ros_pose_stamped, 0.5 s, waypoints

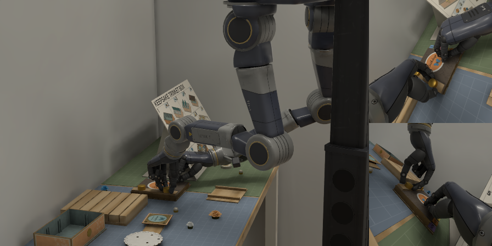R 460 40 26, 40 52 -75, 47 59 66, 0, tips 15 50 121, 25 52 126, 7 54 127, -10 41 61, -22 40 56. L 424 125 38, -1 0 -100, -96 27 1, 25, tips 14 -27 124, 24 -67 125, 6 -67 125, -10 -42 64, -22 -40 57. Base. Camera -708 1488 678, 60 -77 -24, -79 -61 -2
right_pose: {position: {x: 0.4596, y: 0.0395, z: 0.0256}, orientation: {x: 0.308, y: 0.884, z: 0.334, w: 0.112}}
right_gripper: {position: 0.0000}
right_thumb: {thumb_x: 0.0150, thumb_y: 0.0497, thumb_z: 0.1209}
right_index: {index_x: 0.0246, index_y: 0.0520, index_z: 0.1262}
right_middle: {middle_x: 0.0068, middle_y: 0.0544, middle_z: 0.1267}
right_ring: {ring_x: -0.0102, ring_y: 0.0409, ring_z: 0.0612}
right_little: {little_x: -0.0216, little_y: 0.0400, little_z: 0.0559}
left_pose: {position: {x: 0.4239, y: 0.1245, z: 0.0381}, orientation: {x: 0.605, y: -0.796, z: -0.002, w: 0.003}}
left_gripper: {position: 0.0254}
left_thumb: {thumb_x: 0.0144, thumb_y: -0.0266, thumb_z: 0.1242}
left_index: {index_x: 0.0241, index_y: -0.0673, index_z: 0.1254}
left_middle: {middle_x: 0.0063, middle_y: -0.0668, middle_z: 0.1249}
left_ring: {ring_x: -0.0099, ring_y: -0.0416, ring_z: 0.0636}
left_little: {little_x: -0.0220, little_y: -0.0402, little_z: 0.0574}
base: {forward: 0.0000, left: 0.0000, turn_left: 0.000}

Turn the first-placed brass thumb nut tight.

right_pose: {position: {x: 0.4597, y: 0.0371, z: 0.0166}, orientation: {x: 0.309, y: 0.887, z: 0.324, w: 0.111}}
right_thumb: {thumb_x: 0.0156, thumb_y: 0.0471, thumb_z: 0.1221}
right_index: {index_x: 0.0230, index_y: 0.0453, index_z: 0.1241}
right_middle: {middle_x: 0.0060, middle_y: 0.0461, middle_z: 0.1232}
right_ring: {ring_x: -0.0103, ring_y: 0.0408, ring_z: 0.0611}
right_little: {little_x: -0.0212, little_y: 0.0400, little_z: 0.0561}
left_pose: {position: {x: 0.4251, y: 0.1230, z: 0.0381}, orientation: {x: 0.863, y: -0.505, z: -0.003, w: 0.000}}
left_gripper: {position: 0.0244}
left_thumb: {thumb_x: 0.0139, thumb_y: -0.0270, thumb_z: 0.1242}
left_index: {index_x: 0.0241, index_y: -0.0671, index_z: 0.1253}
left_middle: {middle_x: 0.0063, middle_y: -0.0660, middle_z: 0.1248}
left_ring: {ring_x: -0.0099, ring_y: -0.0416, ring_z: 0.0642}
left_little: {little_x: -0.0216, little_y: -0.0402, little_z: 0.0571}
base: {forward: -0.0005, left: 0.0002, turn_left: 0.000}
